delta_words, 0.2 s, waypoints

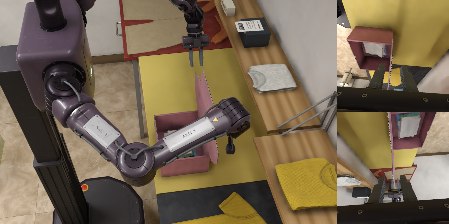R 167 960 820, -8 69 72, -99 2 -13, 30. L 115 1079 1231, 7 87 -50, 99 0 15, 30. Base. Camera 1397, -1 75 66, 100 1 0

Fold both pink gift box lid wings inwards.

R left 4 down 14 away 38 tipaway 0 L left 1 down 11 near 6 B500500500
